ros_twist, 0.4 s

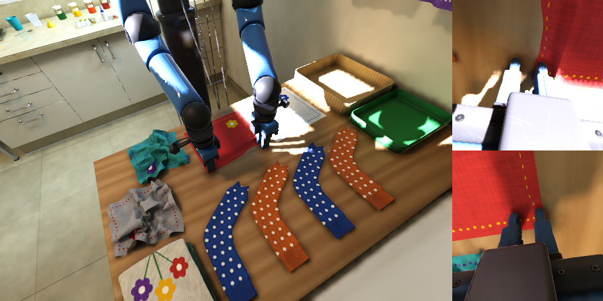R 566 -151 13, 0 0 -100, 100 7 0, 20. L 565 61 13, 0 0 -100, -100 -1 0, 21. Base. Camera 992 -231 601, -60 21 -77, 42 90 -8

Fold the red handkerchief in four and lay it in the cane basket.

right_twist: {linear: {x: 0.004, y: 0.000, z: 0.000}, angular: {x: 0.00, y: 0.00, z: -0.01}}
right_gripper: {position: 0.032}
left_twist: {linear: {x: 0.002, y: 0.000, z: 0.000}, angular: {x: 0.00, y: -0.01, z: 0.00}}
left_gripper: {position: 0.032}
cmd_vel: {linear: {x: 0.000, y: 0.000}, angular: {z: 0.000}}
